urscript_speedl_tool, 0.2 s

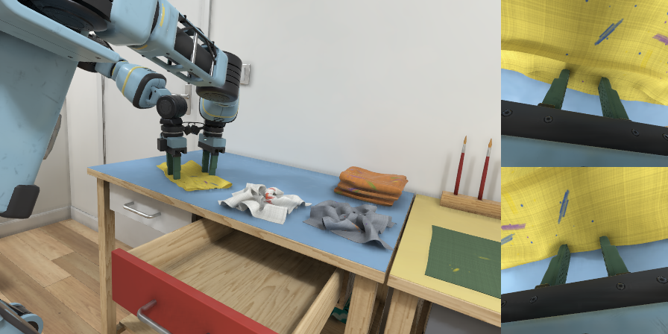R -120 264 994, -5 100 -3, -56 0 83, 44. L -221 264 927, 5 100 3, 56 0 -83, 43. Base. Camera 1058, 2 23 97, 100 -9 0

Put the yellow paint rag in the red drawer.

speedl(in_tool([0.000, 0.000, 0.000, -0.01, 0.00, 0.00]), a=5) # right
rq_move(171) # right
speedl(in_tool([0.000, 0.000, 0.000, 0.00, 0.00, 0.00]), a=5) # left
rq_move(171) # left
set_base([0.000, 0.000, 0.00])
